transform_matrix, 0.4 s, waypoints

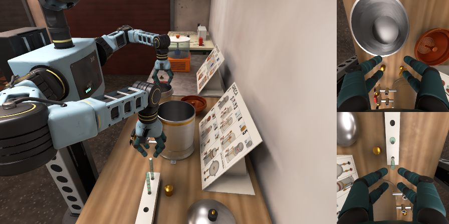R 380 -185 171, 0 1 -100, -100 1 0, 19, tips 19 -18 131, 19 18 131, -19 17 131, -19 -18 131. L 363 321 201, 0 0 -100, 100 -1 0, 44, tips 19 30 131, 19 -30 131, -19 -30 131, -19 30 131. Base. Camera 492 -646 634, -9 83 -55, 100 10 -2
right matrix: -0.010 -1.000 -0.002 0.380 -1.000 0.010 0.005 -0.185 -0.005 0.002 -1.000 0.171; gripper: 0.019; thumb: 0.019 -0.018 0.131; index: 0.019 0.018 0.131; middle: -0.019 0.017 0.131; ring: -0.019 -0.018 0.131
left matrix: 0.009 1.000 0.004 0.363 1.000 -0.009 -0.004 0.321 -0.004 0.004 -1.000 0.201; gripper: 0.044; thumb: 0.019 0.030 0.131; index: 0.019 -0.030 0.131; middle: -0.019 -0.030 0.131; ring: -0.019 0.030 0.131
base: 0.000 0.000 0.000

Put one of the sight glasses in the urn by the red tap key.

right matrix: -0.011 -1.000 -0.002 0.380 -1.000 0.011 0.006 -0.184 -0.006 0.003 -1.000 0.143; ring: -0.019 -0.018 0.130
left matrix: 0.010 1.000 0.004 0.363 1.000 -0.009 -0.004 0.321 -0.004 0.004 -1.000 0.201; thumb: 0.019 0.030 0.132
